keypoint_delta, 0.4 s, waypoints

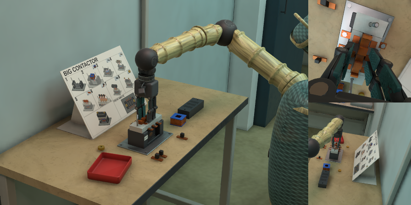R -19 823 1754, 0 100 0, -86 0 50, 33. Camera 937, 1 40 92, 100 -1 0

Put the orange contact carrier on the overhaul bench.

R501501501475499512520499486
